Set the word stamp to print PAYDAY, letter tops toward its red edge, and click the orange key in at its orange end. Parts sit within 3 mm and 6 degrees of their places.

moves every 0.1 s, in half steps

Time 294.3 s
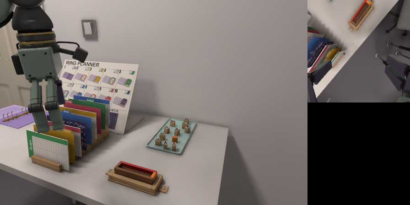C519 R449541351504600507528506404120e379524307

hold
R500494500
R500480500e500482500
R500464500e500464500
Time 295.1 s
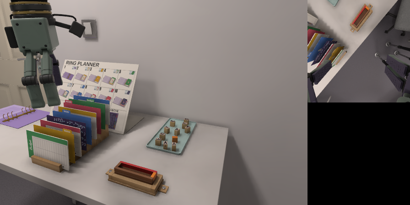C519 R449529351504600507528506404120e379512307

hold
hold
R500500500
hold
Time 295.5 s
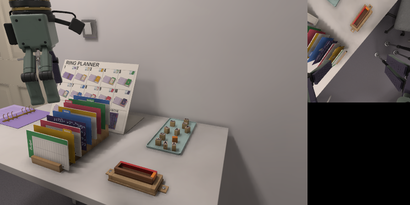C519 R449527351504600507528506404120e379510307

hold
B501500500
B507503500
B520509500
B533515500
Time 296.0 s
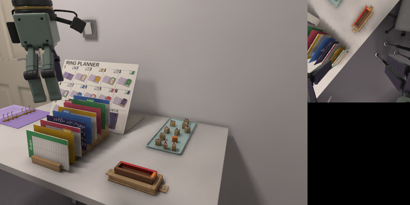C519 R449527353504600508528506404120e379510311

B544520500
B550523500
B552523500
B550522500
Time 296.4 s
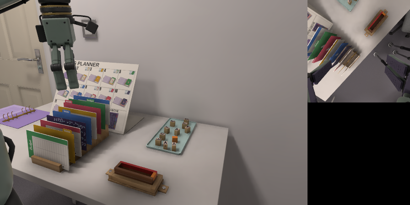C519 R449527375504600507528506404120e379510334

B542518500
B531514500
B517508500
hold
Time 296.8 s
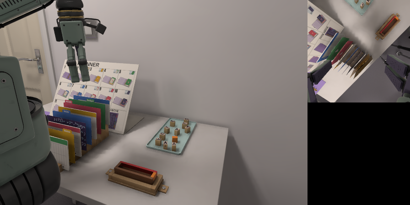C519 R450528395504600507528505404120e380510350

hold
R513506498510504502460e498490487 B500500500
R526518502519506502460e496490484
R545530504530506501460
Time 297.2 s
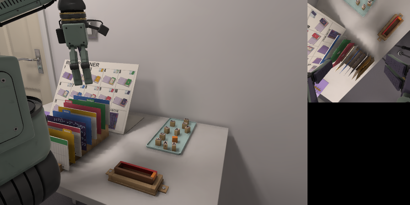C519 R453529395503599514525513404115e379509348

R561534500535504498460
R572538499537504492460
R580542502535506489460
R581540501529512490460
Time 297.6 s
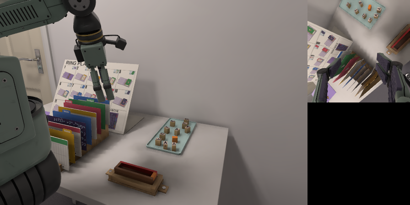C519 R468538395508592539523537410081e380510349

R580540499520516490460
R580542499513518486460
R579544500509518482465
R578546498510518479500
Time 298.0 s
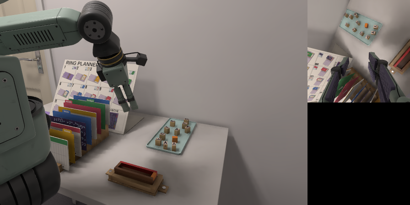C519 R483545395520586548517545412049e384512357

R573550498511516478500
R563552499511514483500
R549552499510512488500
R533542499505508493500
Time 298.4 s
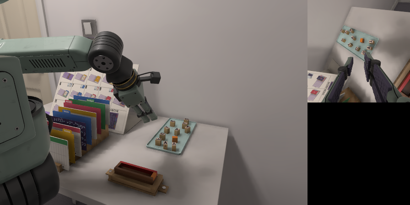C519 R499558395537577552513551415027e386519364

R517532498
R506516499
hold
hold
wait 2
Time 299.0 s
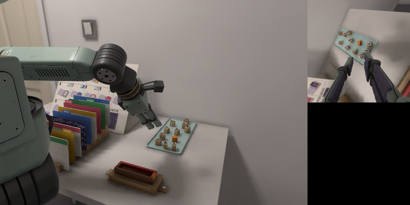C519 R501562394539577551512551415027e387520366

R499500503
hold
hold
hold
R505506502492500506500
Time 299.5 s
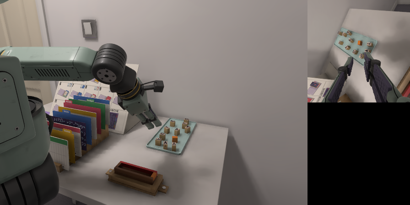C519 R501562395539577551512551415027e387520366

R513512504483502515500
R524520508475504522500
R532526510469504527500
R538526512465506529500e588490563
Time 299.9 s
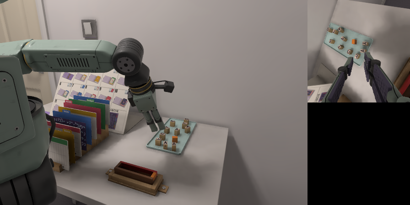C519 R506566396527589536504537407027e399515374

R540528513465506529500e595522571
R538530512467506528500e595528562
R538532512466506526500
R532530510472506521500
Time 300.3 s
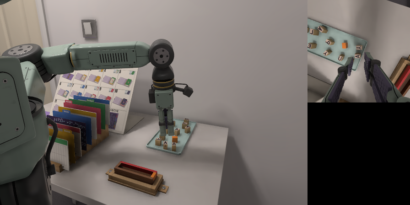C519 R514572399507599510494510401027e420519387

R524530508481504516500
R514524506489500510500
R509518504
hold
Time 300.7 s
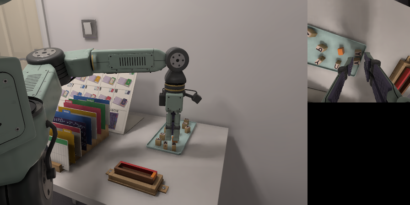C519 R518578400499600500492500400027e429522391

R500502500
hold
hold
R503518501
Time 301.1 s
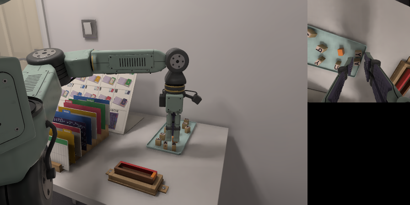C519 R518578400499600500492500400027e429522391

R505532502
R504532503
R501522502
R499512498
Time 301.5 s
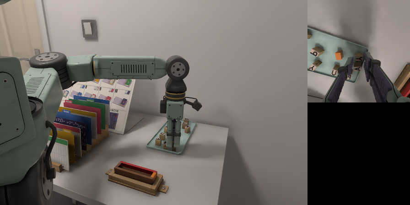C519 R519584401499600500492500400027e429525392

hold
hold
R501500502500500500490
hold
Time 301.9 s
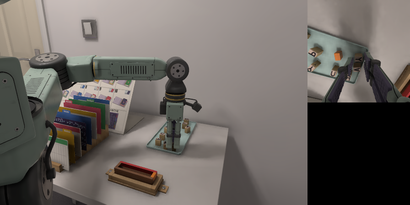C519 R519585401499600500492500400026e429525392

R500500500
hold
hold
R500500500500500500497
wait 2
R500492500
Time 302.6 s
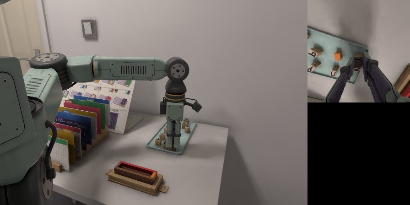C519 R519585401499600500492500400020e429525392

R500484500
R500474500
R500466500501498497500
R499460498506488495500
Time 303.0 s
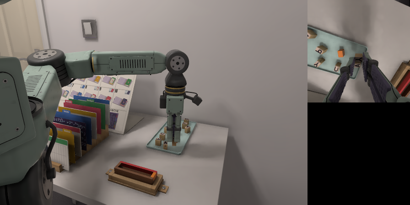C519 R519580401500600500493500400020e429522391

R496458497512476489500
R491460491518460482500
R484466486521446476500e443478473
R478472480521440471500e440506479
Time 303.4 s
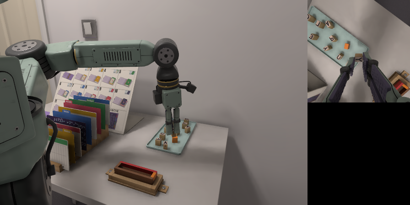C519 R516570398513598518528514405020e420517386

R476476476518436469500e439510477
R476480474513436464500e439498468
R473482473512436462500e437494465
R470486473503436462500
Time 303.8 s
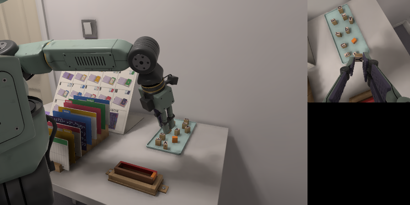C519 R510566393525589537572508431020e407517380

R472490472495436464500
R472490472488434468500
R471490470481434472500
R468494469478434471500
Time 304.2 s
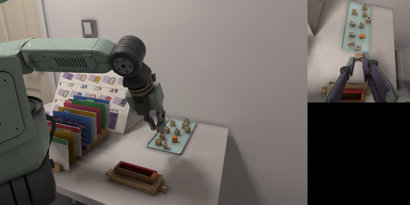C519 R504563386527587541595482474020e399516374

R469496471479436472500
R468496469475434477500
R468496469469434482500
R470500468463436490500
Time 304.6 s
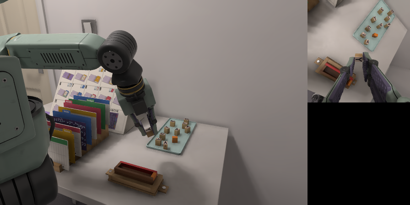C519 R498563380523590537592467520020e394514369

R467500467460438496500e501486493
R467500467459438503500e512506514
R467504467459438508500e516504514
R470508468463438510500e508484498
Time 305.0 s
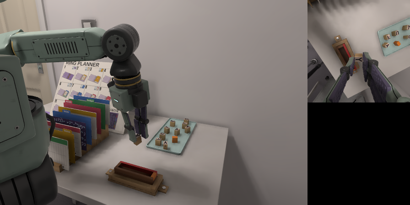C519 R490563372508599513567485573020e395513370

R470512468470440511500e500474487
R472520472480452508500
R477528478488468506500
R486532487493484504500
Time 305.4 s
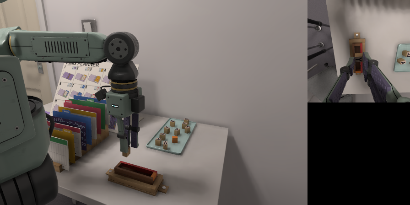C519 R484568366500600501541499591019e394510367

R495532496
R500526500
R500516500500500500500
R500508500
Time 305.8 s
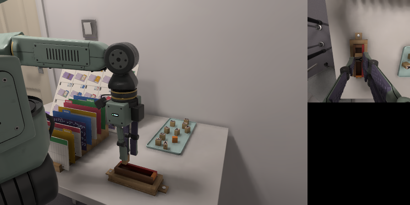C519 R484573366500600500540500592019e394511367

hold
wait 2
R498504501
R495506503500498500500
R492508502
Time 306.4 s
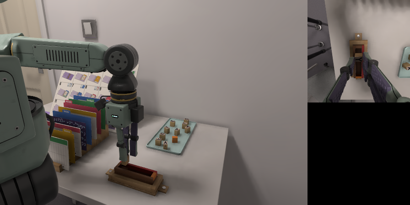C519 R484574367500600500540500592019e393511367

R492508502
R493508504
R495506503
R496506502
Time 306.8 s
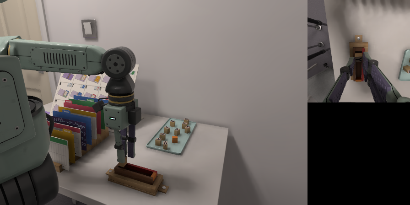C519 R482576367500600500539500592019e392512366

R498506501
R498506501
R498506501
R498506501
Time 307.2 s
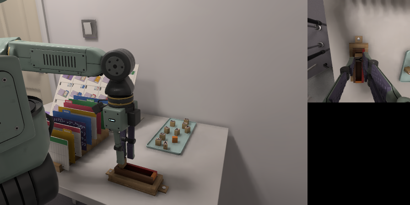C519 R482577367500600500539500592020e391513366

R498506501
R498504501
R498506501
R500510500
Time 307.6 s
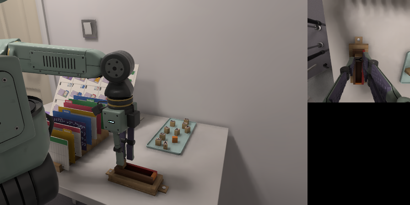C519 R481578367500600500539500592019e391513366

R500510500
R500506500
hold
hold
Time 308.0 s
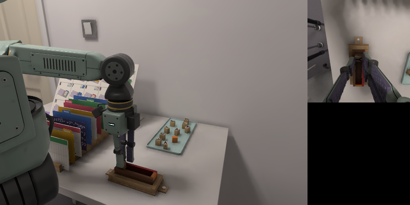C519 R481579368500600500539500592019e391514366

R500502500500500500507
hold
hold
hold
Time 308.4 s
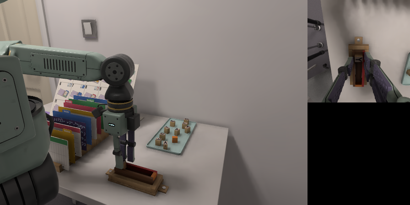C519 R481580368500600500539500592027e391514366

hold
hold
R500488500e498504501
R500476500
R504462503
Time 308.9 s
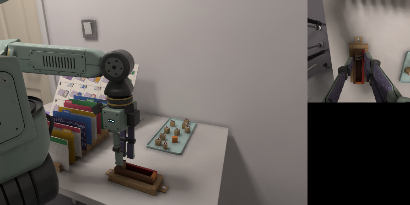C519 R481576368500600500539500592027e391514366

R509454509
R521458523504502498500
R531466538509504495500
R540474547518506491500
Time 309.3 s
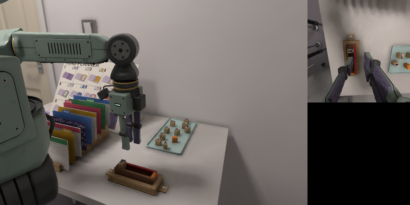C519 R487567374502600505541494591027e394510367

R543480548525508487500
R543484550532508484500e503502505
R542488551536508479500e497512504
R543490552540508477500e494534514
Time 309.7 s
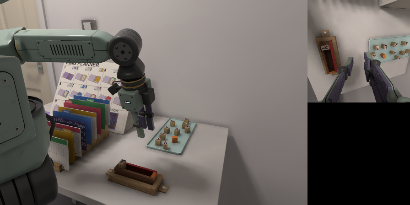C519 R496564385516595528544467584027e396510369

R544492551541508479500e496542522
R546494550539508480500
R545496549536508482500
R543496550528508485500
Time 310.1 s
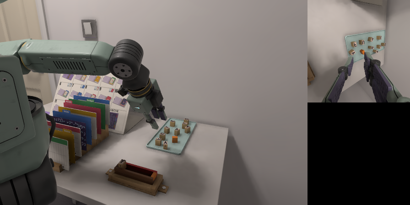C519 R505563394529582549542443570027e397516372

R543498548522510491500e516534528
R543500548513510495500e526548538
R543502550507508501500e533532537
R541504549499508507500
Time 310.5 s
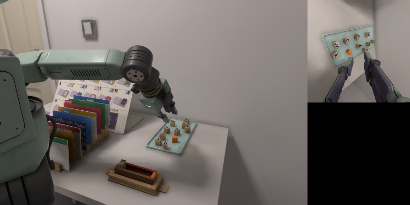C519 R515563407535576555546435561027e403522379

R539504545492508511500
R539506545483508515500
R542508546477508521500
R542512546472508524500
